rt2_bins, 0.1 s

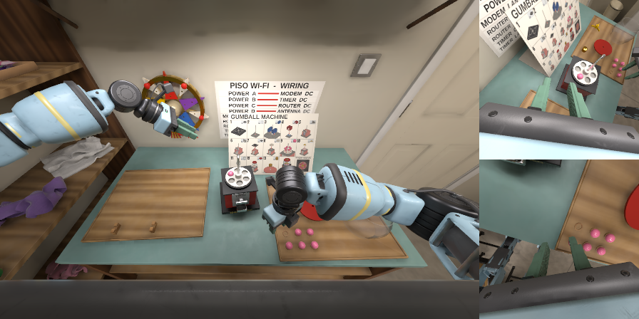R 343 -124 112, -4 -2 -100, 54 -84 -1, 35. L 589 165 305, 24 -67 -70, -94 -34 0, 30. Base. Head 0 44. Camera 121 0 627, 72 0 -70, 0 -100 0

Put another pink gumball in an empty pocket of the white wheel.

0 123 117 124 129 128 120 173 128 128 128 128 128 128 185 128 128 128 128 128
